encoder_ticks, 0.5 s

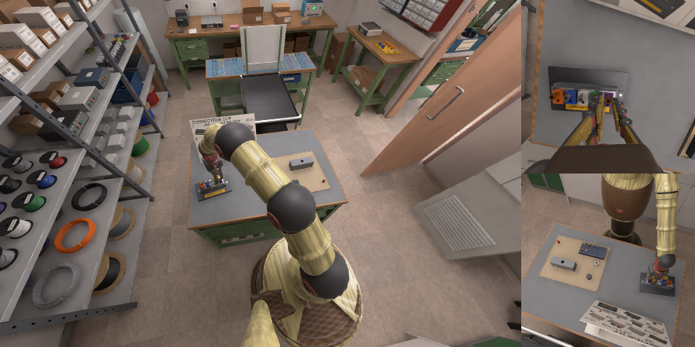R joints -27 45 26 69 0 41 12, 645 310 102, -1 -1 -100, 26 -97 1, 15. Torso joints 411. Base. Camera 49 182 1027, 52 -12 -85, -22 -98 0
1744,2564,2340,2828,2045,2511,2185,15,411,0,0,2048

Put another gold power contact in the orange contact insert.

1762,2516,2354,2872,2049,2500,2165,15,411,0,0,2048
